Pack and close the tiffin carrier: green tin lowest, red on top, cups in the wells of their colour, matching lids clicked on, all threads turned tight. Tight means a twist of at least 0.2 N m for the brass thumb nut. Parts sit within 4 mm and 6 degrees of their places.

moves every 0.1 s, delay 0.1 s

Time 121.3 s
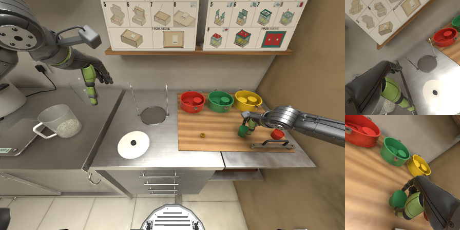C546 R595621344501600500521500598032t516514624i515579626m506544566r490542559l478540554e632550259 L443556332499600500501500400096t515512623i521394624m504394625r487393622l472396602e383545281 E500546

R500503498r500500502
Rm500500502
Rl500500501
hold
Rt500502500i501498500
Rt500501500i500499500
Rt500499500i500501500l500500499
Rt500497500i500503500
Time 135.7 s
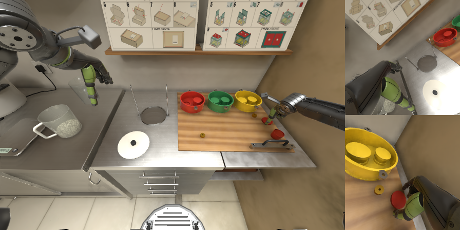C546 R640627366501600500568499573041t515508624i515586625m506543574r490540566l479539560e624551275 L443556332499600500501500400096t515512623i521394624m504394625r487393622l472396602e383545281 E500546

R499504499
R499502499
hold
hold
R499500499500500500500t501505500i500495500
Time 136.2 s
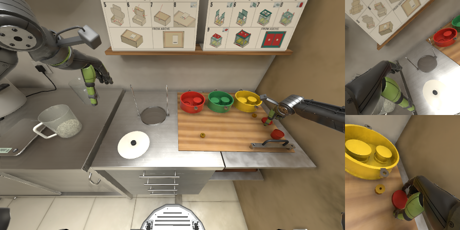C546 R640629366501600500568499573041t515508624i515586625m506543574r490540566l479539560e624552276 L443556332499600500501500400096t515512623i521394624m504394625r487393622l472396602e383545281 E500546

hold
Ri500495500
Rt500504500i500495500
Rt500504500i500495500
R500498498t500504500i500495500
R500489497500501500500t500504500i500495500
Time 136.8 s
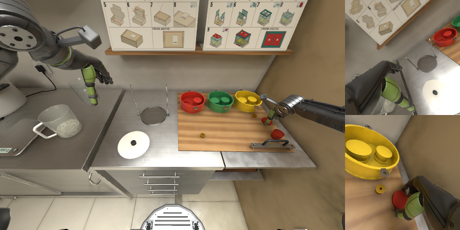C546 R640629366501600500568499573035t515512624i515579625m506543574r490540566l479539560e624552276 L443556332499600500501500400096t515512623i521394624m504394625r487393622l472396602e383545281 E500546

R499479494500504500500t500503500i500497500l500500499
R497474483500511500500t501507499i501493499m500500497r500500497l500500498
R495474470500518500500l501500497
R494476460500523500500t501508499i501492499m500500497r500500497e510491478
R494479455500526500500m500500497r500500497l501501497e509492478
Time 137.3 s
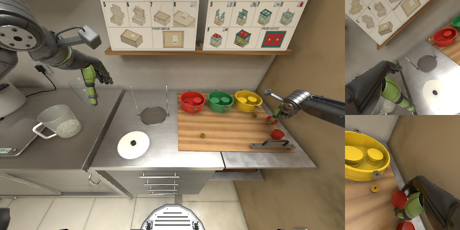C546 R639621361501600500576500565033t515513624i515577625m506543572r490540564l479539558e627549269 L443556332499600500501500400096t515512623i521394624m504394625r487393622l472396602e383545280 E500546

R494483457500523500500t500508500m500500497r500500497
R495486464500518500500m500500497r500500497l500500498
R497492479499510500500m500500497r500501497l500500498
R498497492
Rm500501498l500501499
